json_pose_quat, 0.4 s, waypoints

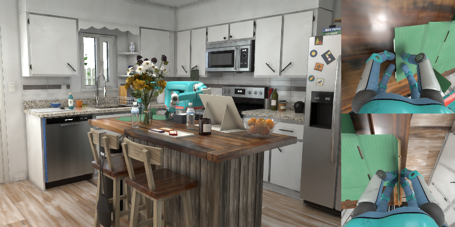R 455 -198 987, 0 -8 -100, -72 -69 6, 0, tips 0 -6 121, 7 0 122, 0 7 122, -8 0 122. L 462 277 949, 0 -38 -92, 69 -67 28, 24, tips 0 18 123, 19 0 123, 0 -19 123, -20 0 123. Base. Camera 2311 2411 1340, -65 -75 -12, -75 66 0
{"right": {"position": [0.455, -0.198, 0.987], "rotation": [0.038, 0.919, -0.393, 0.016], "gripper": 0.000, "thumb": [0.000, -0.006, 0.121], "index": [0.007, 0.000, 0.122], "middle": [0.000, 0.007, 0.122], "ring": [-0.008, 0.000, 0.122]}, "left": {"position": [0.462, 0.277, 0.949], "rotation": [0.181, 0.910, 0.366, -0.073], "gripper": 0.024, "thumb": [0.000, 0.018, 0.123], "index": [0.019, 0.000, 0.123], "middle": [0.000, -0.019, 0.123], "ring": [-0.020, 0.000, 0.123]}, "base": [0.000, 0.000, 0.000]}

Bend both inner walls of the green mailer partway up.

{"right": {"position": [0.454, -0.198, 0.987], "rotation": [0.039, 0.919, -0.392, 0.017], "thumb": [-0.001, 0.019, 0.100], "index": [-0.030, 0.001, 0.082], "middle": [-0.002, -0.032, 0.078], "ring": [0.032, 0.001, 0.073]}, "left": {"position": [0.460, 0.275, 0.948], "rotation": [0.228, 0.898, 0.364, -0.095], "index": [0.018, 0.000, 0.123], "ring": [-0.019, 0.000, 0.123]}}
